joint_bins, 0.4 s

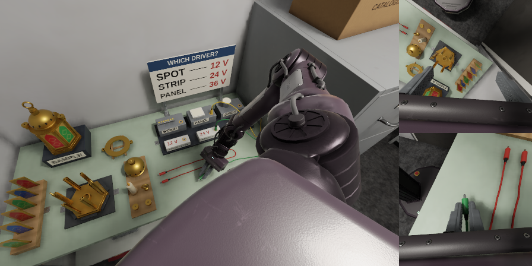R joints 57 70 -125 82 -7 32 -156, 313 -338 42, 9 63 -77, 99 -11 2, 11. L joints 148 30 -131 101 -75 46 150, 472 181 536, 0 0 -100, 0 100 0, 110. Torso joints 934. Base. Head -50 53. Camera 104 -59 816, 38 -46 -80, -77 -64 0

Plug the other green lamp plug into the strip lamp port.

180 165 133 188 71 41 91 0 127 127 128 127 128 128 127 255 128 128 128 128 128 128
